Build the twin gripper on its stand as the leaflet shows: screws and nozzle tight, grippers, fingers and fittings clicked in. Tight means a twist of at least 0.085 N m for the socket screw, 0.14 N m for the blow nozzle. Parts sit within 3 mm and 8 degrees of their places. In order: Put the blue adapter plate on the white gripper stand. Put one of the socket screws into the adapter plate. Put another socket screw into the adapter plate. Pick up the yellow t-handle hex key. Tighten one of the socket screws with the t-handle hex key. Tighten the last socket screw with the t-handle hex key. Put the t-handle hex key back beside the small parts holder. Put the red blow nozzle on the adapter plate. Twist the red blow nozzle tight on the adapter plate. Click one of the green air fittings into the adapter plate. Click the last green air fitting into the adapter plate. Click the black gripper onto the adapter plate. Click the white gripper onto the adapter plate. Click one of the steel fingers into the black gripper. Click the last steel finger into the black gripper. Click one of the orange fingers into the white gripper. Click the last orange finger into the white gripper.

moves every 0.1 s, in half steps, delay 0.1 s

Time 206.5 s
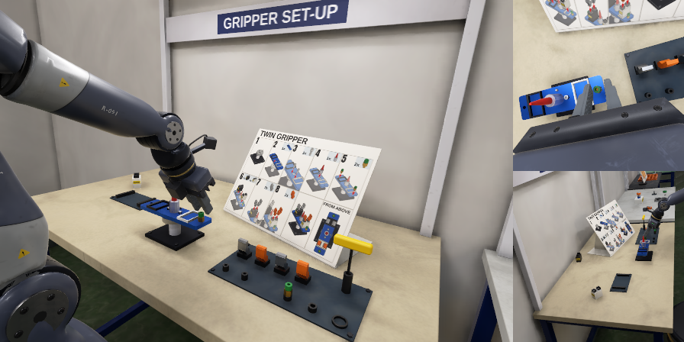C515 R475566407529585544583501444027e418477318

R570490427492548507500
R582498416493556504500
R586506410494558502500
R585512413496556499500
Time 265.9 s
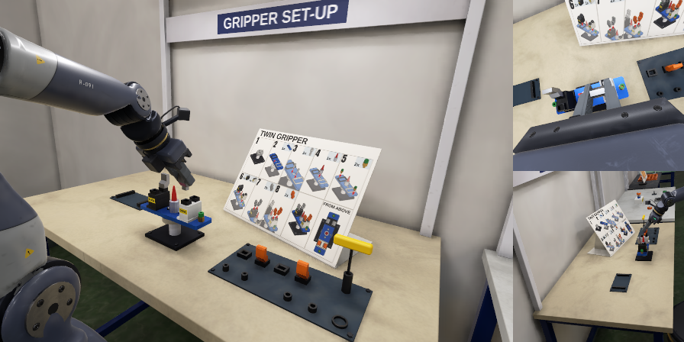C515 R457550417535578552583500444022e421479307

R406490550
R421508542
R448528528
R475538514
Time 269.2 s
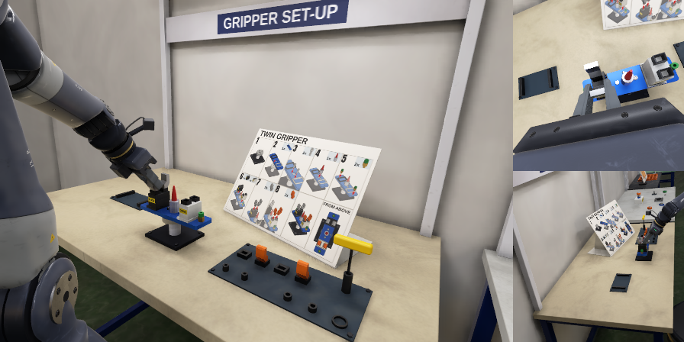C515 R439560427535577553583500444022e426476320

R502494499
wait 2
R502496499
R502498499499500498510
R502500499
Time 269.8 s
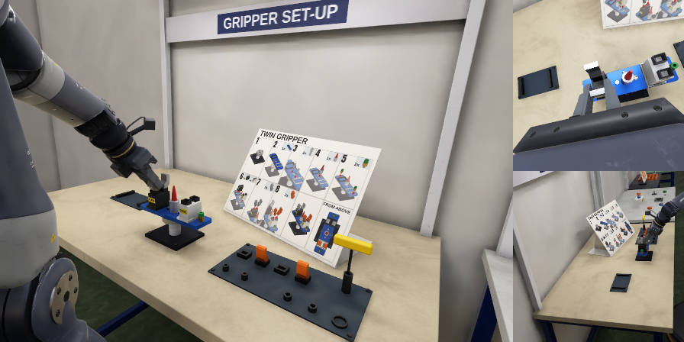C515 R439560427535578552583500444022e425477320

R502500499500500500500
hold
R501500498
hold
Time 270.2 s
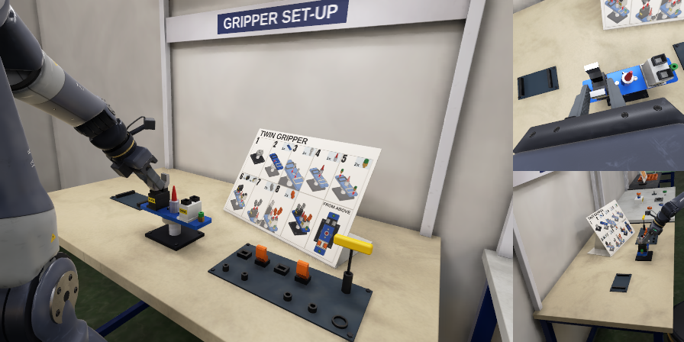C515 R439559427535578552583500444032e425476321

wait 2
R501480498501504504500
R503460497503512510504
R509446489507532525500
R519446478509552539500
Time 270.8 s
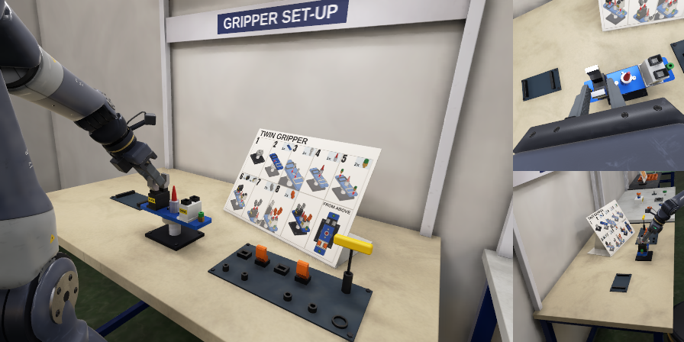C515 R439555427535578551581503441032e426477318

R535462463510566547500
R548482451511574551500
R558506441510578549500
R565524437509580545500
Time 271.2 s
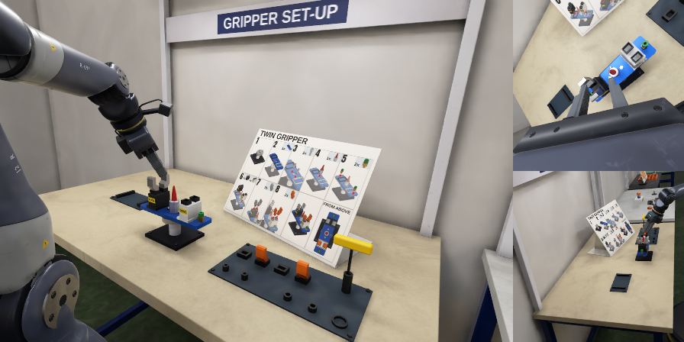C515 R446547420529586543541529414036e424478312

R567536439506580542500
R572540441504582543500
R575540449503584539500
R577540457502586535500
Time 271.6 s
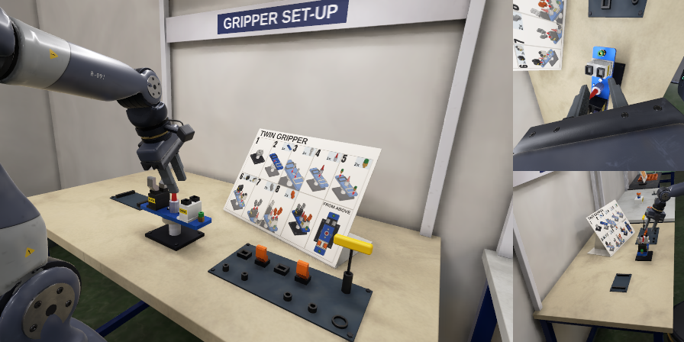C515 R461554406521592532474537411036e418478311

R580542460499586532500
R583542463496586530500
R585540469496588528500
R584540473495588524500
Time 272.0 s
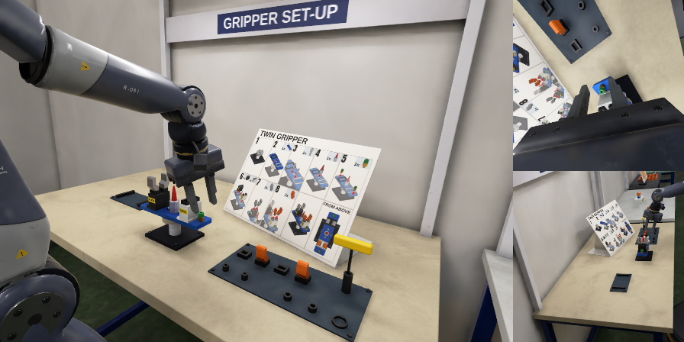C515 R478563397514597521418523448036e420476323

R585540477492588521500
R586540479489588520500
R582536480488588516500
R574532482487582512500
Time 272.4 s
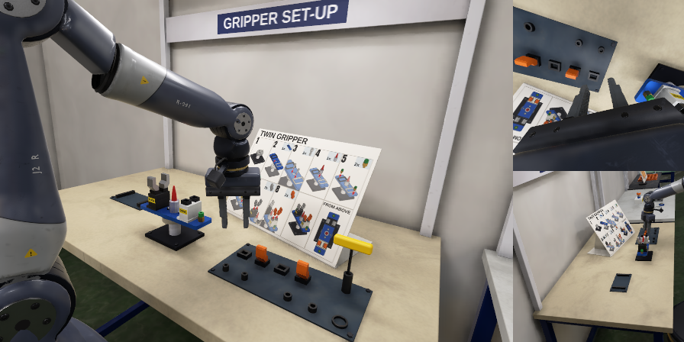C515 R496571392506599509401505510036e434477337

R557524488490562507500
R540518493493538504500
R522508496496520501500
hold
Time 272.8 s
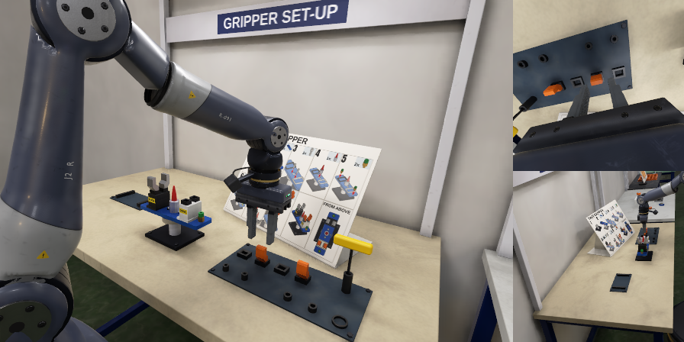C515 R509577389500600500416500554036e447480345

hold
hold
hold
hold
R498500499
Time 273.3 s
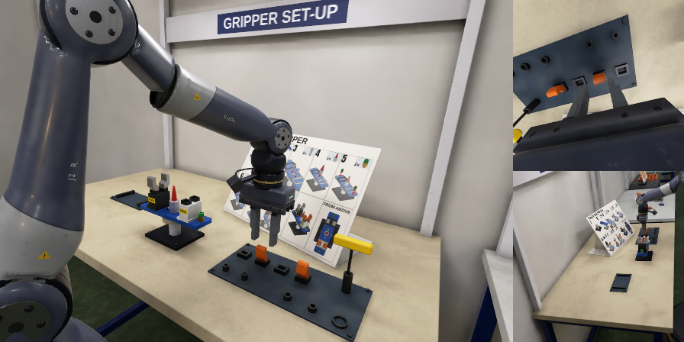C515 R510577389501600500418501557036e447480345

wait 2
R500498500
hold
R500502500
R498516501
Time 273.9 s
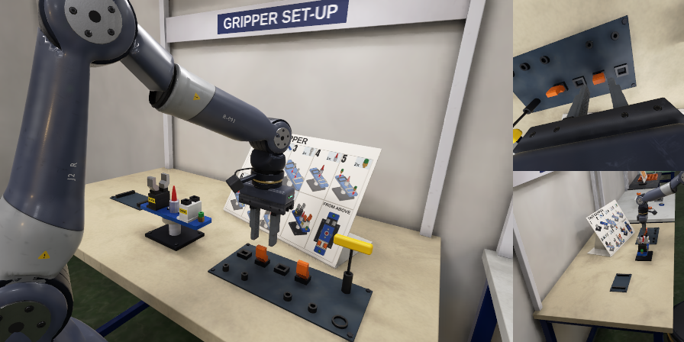C515 R509577389501600500418501557036e447480345

R499530502501500502500
R499536502
R500536500
R499532498
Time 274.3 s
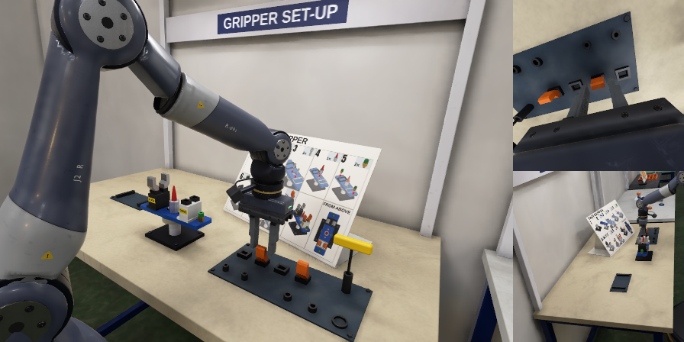C515 R509584390500600500418500557036e450481347

R499524498
R499512498
hold
hold
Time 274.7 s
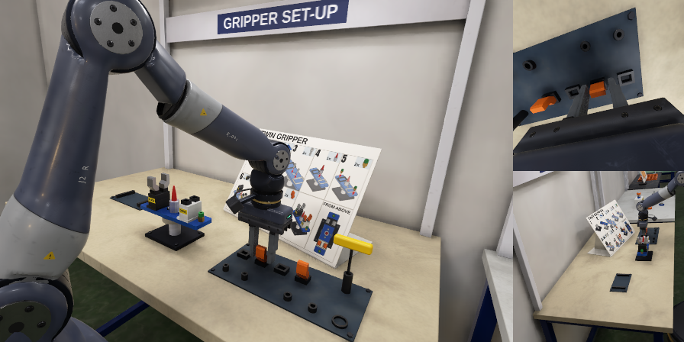C515 R509588390500600500418500557036e452482349

R500500500500500500464
hold
hold
hold
hold
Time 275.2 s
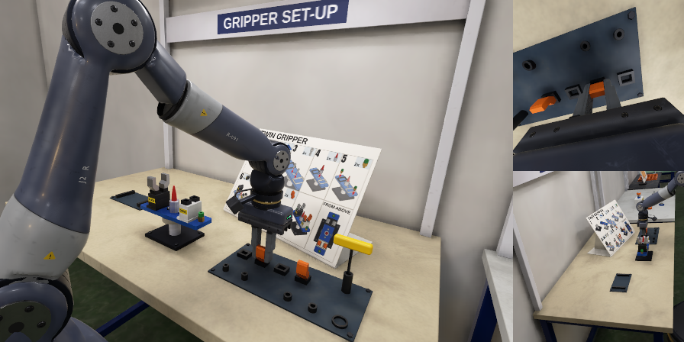C515 R509588390500600500418500557022e452482349

hold
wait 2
R498480501500496500500
R496462501500490500500
R485458506500466500500
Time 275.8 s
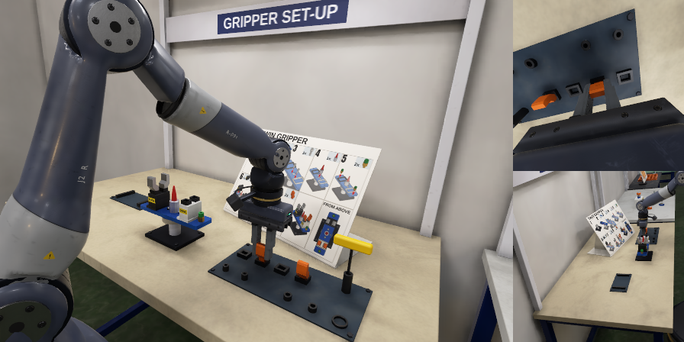C515 R509586390500600500416500555021e451482348

R475460516500438500500
R465460523500416500500
R457458525502404499500
R454456528502398501500
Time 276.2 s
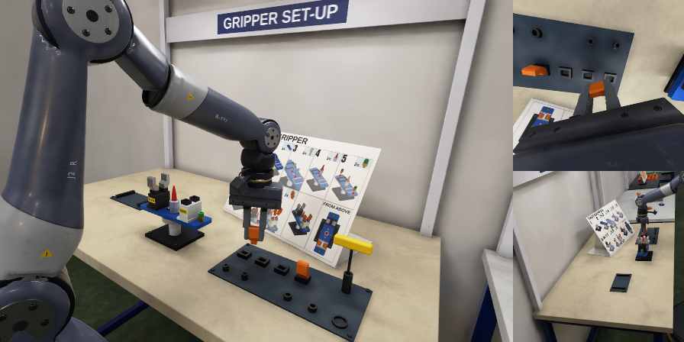C515 R502576395501600500400501499021e443479345

R452454529501394502500
R454456528500398500500
R454456528500398500500
R453458531501398502500
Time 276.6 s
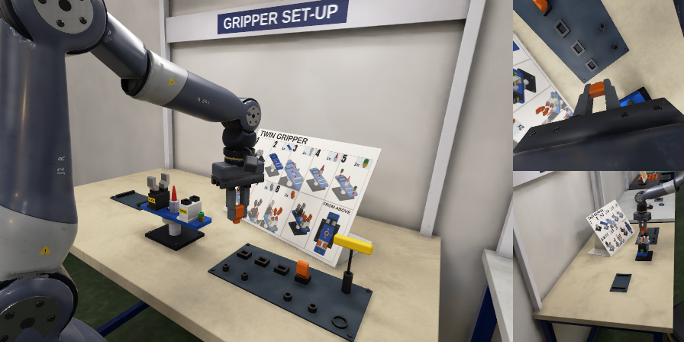C515 R493567400501600500424501435021e438478343

R451460531501396502500
R449462532501396502500
R449466532500396500500
R449474534500398500500
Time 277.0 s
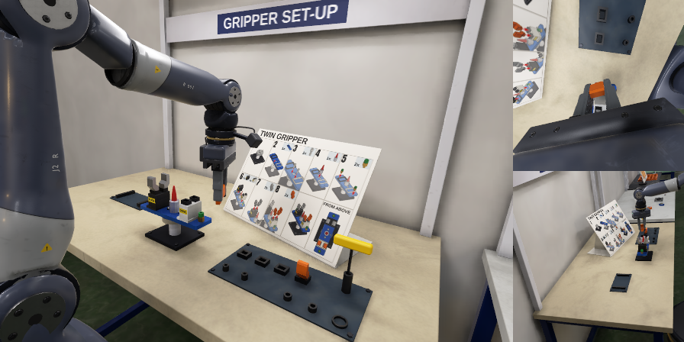C515 R480558408501600500502500400021e433477341

R447480534501398502500
R451488531501396502500
R459496524501402502500
R470500517500428500500
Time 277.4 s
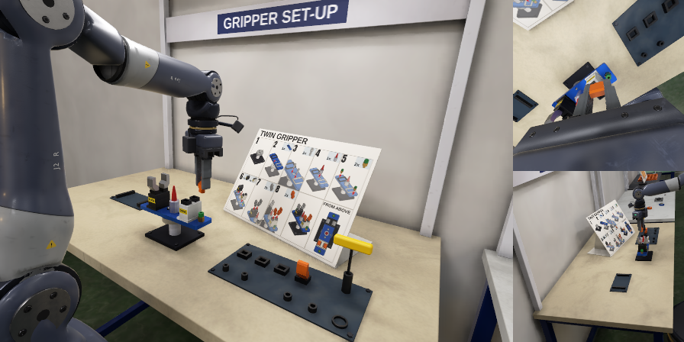C515 R471555415500600500564500423021e432477342

R479502513502456499500
R488502508502478501500
hold
R502500499500500500500
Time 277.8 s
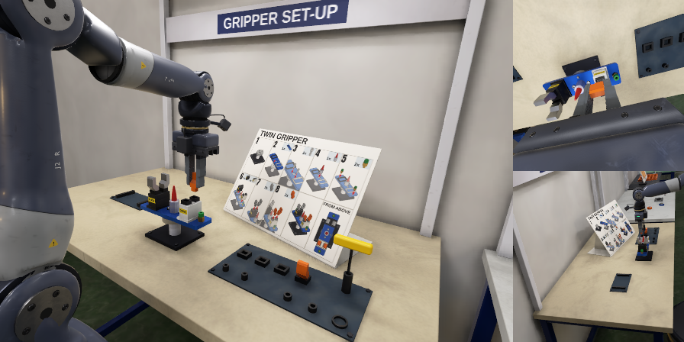C515 R467556417500600501583500444021e431477342

hold
hold
R499504496
R500508494
R500512494498500499500
